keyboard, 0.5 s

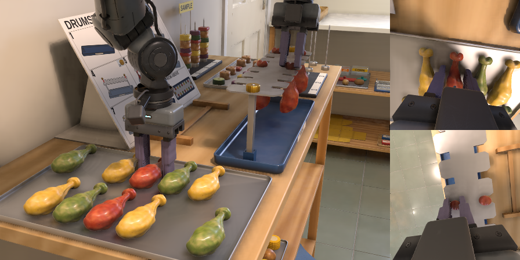R 208 227 1001, -12 94 -32, -93 0 37, 21. L -71 375 777, 0 100 0, 91 -1 -41, 41. Base. Camera 397, 0 36 93, 100 0 0

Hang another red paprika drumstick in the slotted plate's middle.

R> a1 z12 L> f2 x4
